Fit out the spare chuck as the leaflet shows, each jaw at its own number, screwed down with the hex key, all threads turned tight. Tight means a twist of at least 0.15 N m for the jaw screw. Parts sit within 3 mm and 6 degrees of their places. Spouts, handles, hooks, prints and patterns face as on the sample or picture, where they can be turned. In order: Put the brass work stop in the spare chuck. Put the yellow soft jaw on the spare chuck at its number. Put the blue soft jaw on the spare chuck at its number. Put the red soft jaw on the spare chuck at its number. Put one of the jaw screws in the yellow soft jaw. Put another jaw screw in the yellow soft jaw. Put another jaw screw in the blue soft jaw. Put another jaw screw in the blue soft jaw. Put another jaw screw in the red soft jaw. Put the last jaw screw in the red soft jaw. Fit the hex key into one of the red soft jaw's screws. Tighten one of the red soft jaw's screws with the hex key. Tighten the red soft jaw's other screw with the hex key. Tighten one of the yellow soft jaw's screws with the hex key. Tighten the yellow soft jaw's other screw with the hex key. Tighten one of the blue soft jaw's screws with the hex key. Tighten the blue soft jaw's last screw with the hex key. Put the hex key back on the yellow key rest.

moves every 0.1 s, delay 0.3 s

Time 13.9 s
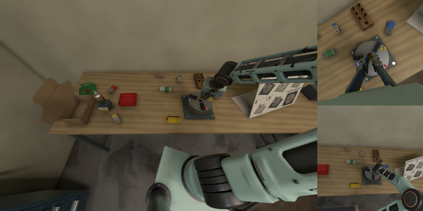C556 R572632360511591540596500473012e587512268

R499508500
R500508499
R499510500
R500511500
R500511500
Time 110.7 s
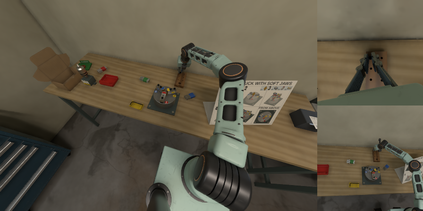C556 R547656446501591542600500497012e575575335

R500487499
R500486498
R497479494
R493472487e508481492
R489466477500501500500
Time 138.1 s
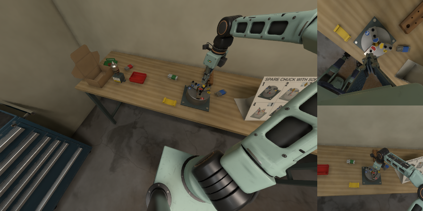C556 R570616373500600500575500566000e590523290

R475500484500503500500e489489491
R469500497500503500500e488494504
R472500513499503500500
R482500524499503500500
R496501530500503500500
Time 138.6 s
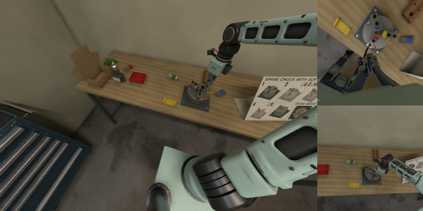C556 R569616360500600501579500561000e588516279

R510501528500503500500
R523500518500503501500
R530500507501503500500
R528500493501503500500e510500488
R521500484501503500500e508496482
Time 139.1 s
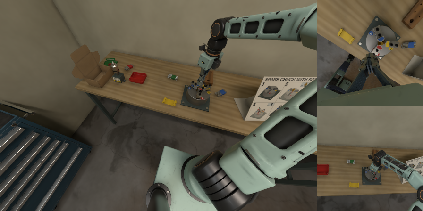C556 R563616371500600499582500557000e586520291

R512500481
R503500482
R498500485
R497500489
R497500493
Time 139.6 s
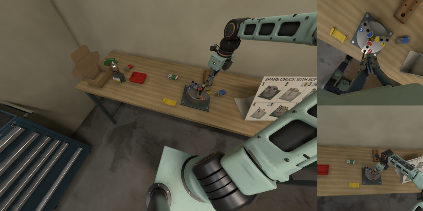C556 R575616368500600501585500553000e590520285

hold
R503500501
R508500504499500500500
R507496504
R503490503
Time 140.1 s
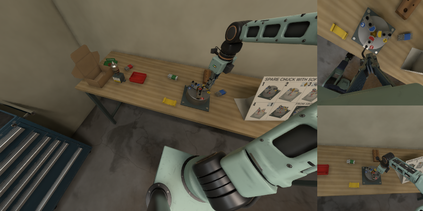C556 R574616363500600501585500553000e589517281

R498482501
R494477501500500500530
R486482502
R480492501e494497502
R484499501
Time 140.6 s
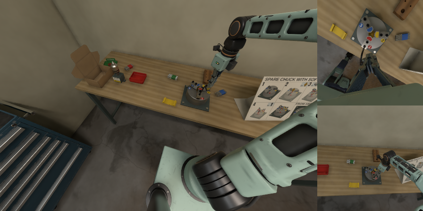C556 R576612364500600500585500553000e589517281

R493502500
R498502500
R499502500
hold
hold
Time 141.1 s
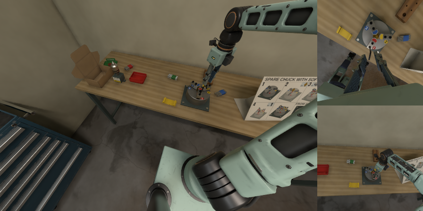C556 R569607365500600500585500553030e586515281

hold
hold
hold
hold
hold
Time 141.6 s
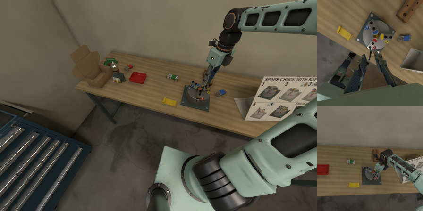C556 R569608365500600500585500553030e586515282

hold
hold
hold
R500501500500504500500
R500502499500508500500
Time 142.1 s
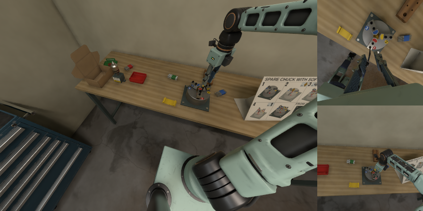C556 R569608365500600500585500553030e586515282

R500503498501513500500
R500504498501517500500
R500505498500519500500
R500506498500519500500
R500507498500518500500
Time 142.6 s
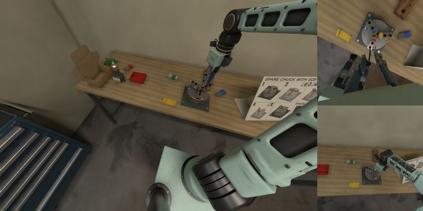C556 R569609365500600500590500543030e584514281

R500509498500516500500
R500514499500509500500e503503503
R500518500500504500500
R500515500
R500509500500501500470
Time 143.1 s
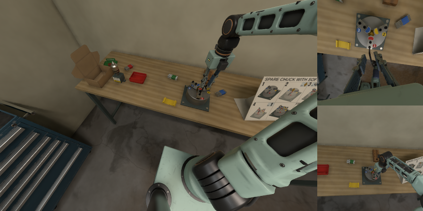C556 R569612364500600500599500511030e581512282

R500504500501502500500
R500501500501504500500
R499500500500509500500
R499501500500514500500
R499501500500516500500
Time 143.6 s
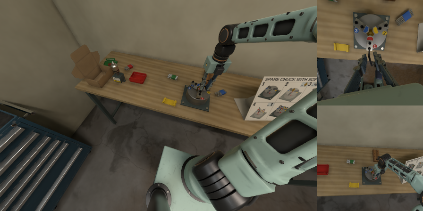C556 R569619363500600500600500505020e582514283

R499501500500517500500
R499501500500517500500
R499502500500516500500
R499502500500516500500
R499501500500517500500
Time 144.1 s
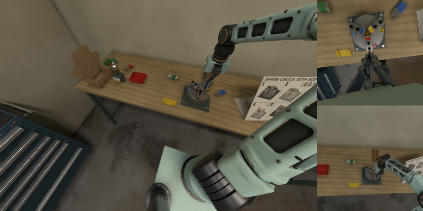C556 R568619364500600500598500481005e579513284

R499501501500518500500
R499501501500518499500e497499502
R499501500500517499500
R500501500500514500500
R500501500500508500500
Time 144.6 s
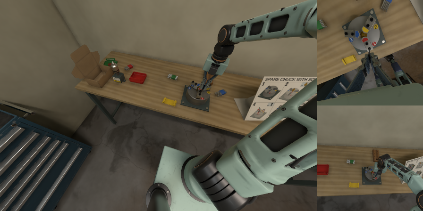C556 R567619364499600500588501452005e576511284

hold
hold
R501500499500495499500
R501499499500489499500
R501497499499491499500
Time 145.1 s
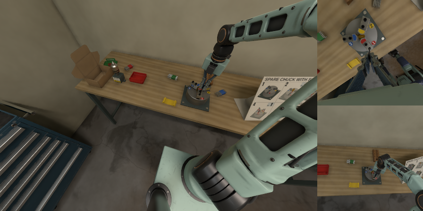C556 R567619364499600501577501436005e575511284

R500494499
R500490500
R500488500
R500490500500501500500
R500494500500503500500
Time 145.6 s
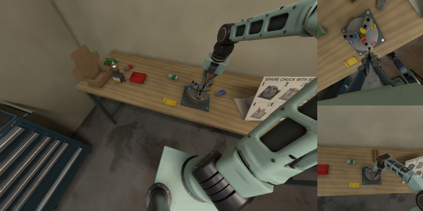C556 R567618364500600500584500445005e575511284

R500494501500507500500
R500493501500511500500
R500493502500515500500
R500493503501518500500
R500494504501519500500
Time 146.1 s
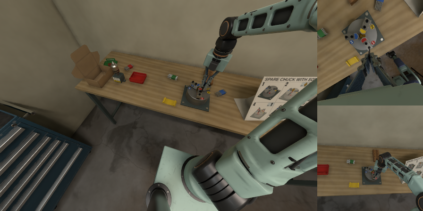C556 R567613364500600500580500441005e573510282

R500494504500519500500
R501495504500519500500
R501495505500520500500
R500495505500519500500e500501503
R500496506500519500500
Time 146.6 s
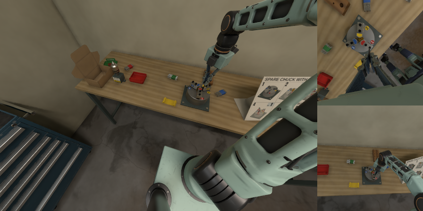C556 R567609365500600500557500418005e570508283

R501496506501519500500
R500496506501519500500
R501496506500519500500
R500497507500519500500
R500499506500520500500
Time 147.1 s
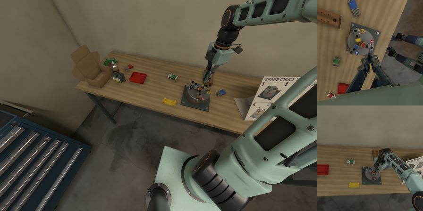C556 R567607368500600500524500403005e569509285

R500500506501519500500
R500502505501519500500
R501503504500519500500
R500504502500518500500
R500504501501515500500
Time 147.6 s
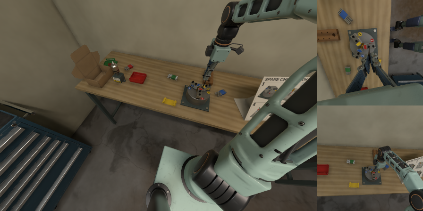C556 R567606372500600500487500401005e567509288

R500503500501510500500
R500502500500506500500
hold
hold
hold
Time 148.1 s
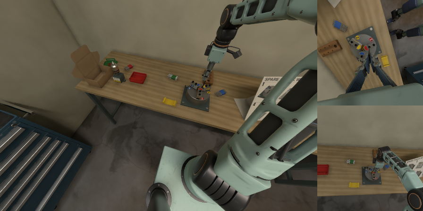C556 R568608373500600500459501409005e566510289

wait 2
R500504500
R501509501499499500500
R501513502
R500515502499499501500e508507507
R500512501
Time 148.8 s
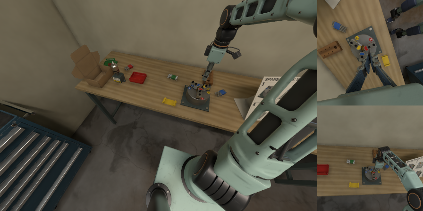C556 R568609373500600500457500410005e566510289

R501508500500500500500
hold
R499501500
hold
hold
